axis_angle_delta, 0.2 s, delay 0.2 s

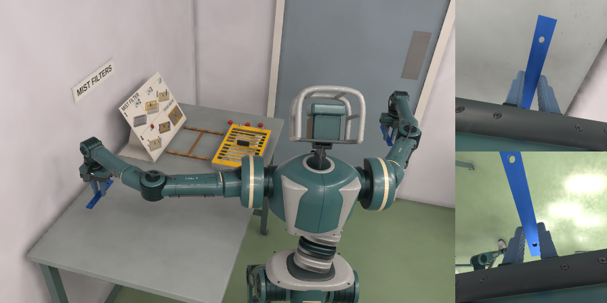R 599 -464 117, 0 0 -100, -7 -100 0, 21. L 173 783 110, -1 0 -100, 26 96 -1, 21. Base. Camera -1060 301 1171, 82 0 -57, 1 -100 2

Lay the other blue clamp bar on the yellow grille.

right position: 0.1 0.0 0.0; rotation: -0.65 -0.76 0.05 0.1; gripper: 1.2
left position: 0.0 0.0 0.0; gripper: 1.2
base: 4.9 -2.4 5.8
